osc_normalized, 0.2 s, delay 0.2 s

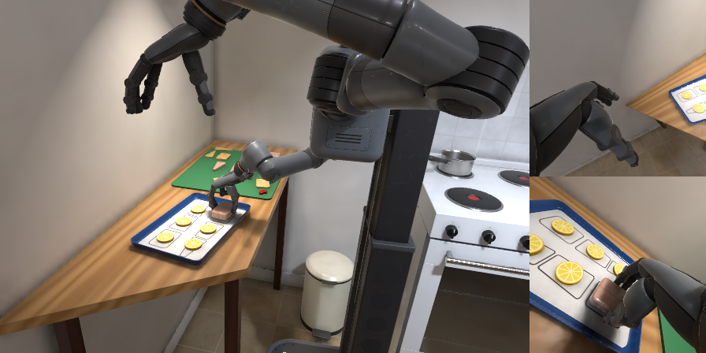R 388 -74 36, -1 1 -100, 98 -21 -1, 50, tips 17 11 124, 26 78 125, 6 78 125, -13 42 58. L 361 364 465, -1 0 -100, -100 0 1, 96, tips 17 13 122, 29 -106 123, 6 -107 125, -18 -107 121. Base. Camera 127 940 603, 12 -91 -40, -99 -15 5

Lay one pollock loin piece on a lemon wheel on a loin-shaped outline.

[0.001, 0.001, 0.020, 0.000, 0.000, 0.000, -0.16, -0.001, -0.013, 0.000, 0.000, 0.014, 0.000, 0.000, 0.015, 0.001, 0.000, 0.000, 0.000, 0.000, 0.000, 0.000, 0.000, 0.000, 0.000, -1.00, 0.000, 0.000, 0.000, 0.000, 0.000, 0.000, 0.000, 0.000, 0.000, 0.000, 0.000, 0.000, 0.000, 0.000, 0.000]
